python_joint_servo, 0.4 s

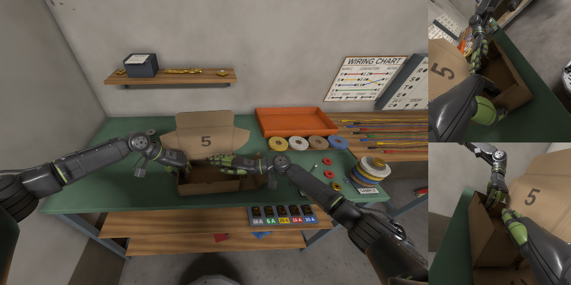R joints 35 36 -49 77 115 -48 -66, 491 -78 11, 0 53 -85, 39 78 49, 28, tips 50 106 73, 27 143 97, 4 153 102, -17 145 98, -39 124 85. L joints 67 42 -82 87 101 -53 -52, 488 115 45, 5 -2 -100, -8 100 -2, 9, tips 16 -35 124, 23 -59 124, 6 -59 123, -10 -43 53, -22 -42 50. Torso joints 471. Base. Camera 97 -3 595, 72 -3 -69, -5 -100 0
right.servo_j([0.615, 0.621, -0.850, 1.352, 2.002, -0.835, -1.149])
right.gripper.move(0.028)
right.move_thumb(0.050, 0.106, 0.073)
right.move_index(0.027, 0.143, 0.097)
right.move_middle(0.004, 0.153, 0.102)
right.move_ring(-0.017, 0.145, 0.098)
right.move_little(-0.039, 0.124, 0.085)
left.servo_j([1.178, 0.725, -1.439, 1.514, 1.769, -0.924, -0.911])
left.gripper.move(0.009)
left.move_thumb(0.016, -0.035, 0.124)
left.move_index(0.023, -0.059, 0.124)
left.move_middle(0.006, -0.059, 0.123)
left.move_ring(-0.010, -0.043, 0.053)
left.move_little(-0.022, -0.042, 0.050)
torso.move(0.471)
base.move(0.000, 0.000, 0.000)

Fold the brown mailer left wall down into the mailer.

right.servo_j([0.595, 0.605, -0.840, 1.320, 2.022, -0.845, -1.185])
right.move_thumb(0.051, 0.106, 0.074)
right.move_index(0.026, 0.144, 0.096)
right.move_ring(-0.018, 0.145, 0.098)
right.move_little(-0.040, 0.123, 0.085)
left.servo_j([1.147, 0.705, -1.447, 1.468, 1.787, -0.929, -0.940])
left.gripper.move(0.013)
left.move_thumb(0.016, -0.032, 0.124)
left.move_index(0.023, -0.062, 0.124)
left.move_middle(0.006, -0.062, 0.123)
left.move_ring(-0.010, -0.043, 0.054)
left.move_little(-0.021, -0.041, 0.051)
torso.move(0.470)
base.move(0.000, 0.000, -0.001)
